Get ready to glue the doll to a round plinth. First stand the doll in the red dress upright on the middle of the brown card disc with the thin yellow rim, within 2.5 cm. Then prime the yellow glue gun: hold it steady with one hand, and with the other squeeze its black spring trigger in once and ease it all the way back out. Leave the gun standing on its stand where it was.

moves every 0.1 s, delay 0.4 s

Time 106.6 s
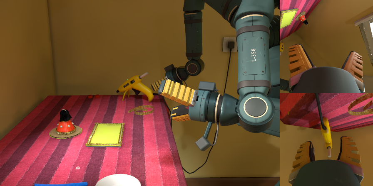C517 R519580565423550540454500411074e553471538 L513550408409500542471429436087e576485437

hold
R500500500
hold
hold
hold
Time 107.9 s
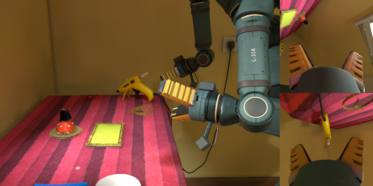C517 R527571561423550540454500411087e555463533 L513550408409500542471429436087e576485437

done
